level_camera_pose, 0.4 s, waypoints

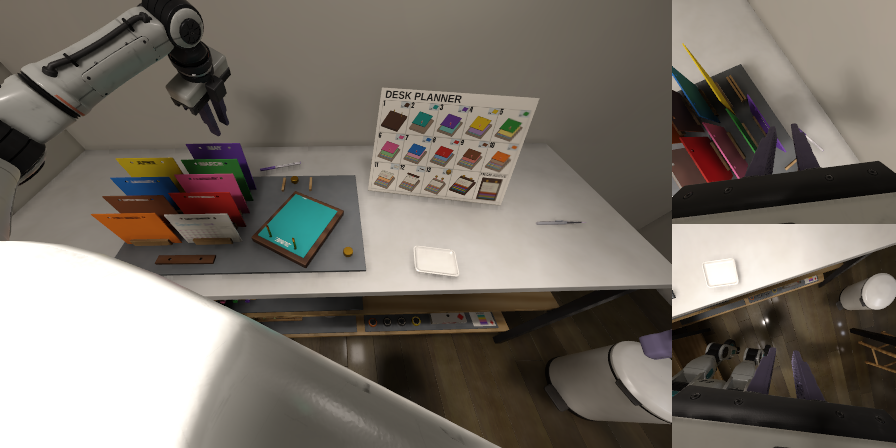R 406 311 50, 0 100 0, 91 0 -41, 30. L -304 312 576, -21 89 40, 42 -29 86, 27. Base. Head 24 52. Camera 1342, 0 78 62, 100 0 0
R601578262500600500591500459030 L424578394479589540542471586027 B500500500 E500500

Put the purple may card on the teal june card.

L417584393495600506505494600027
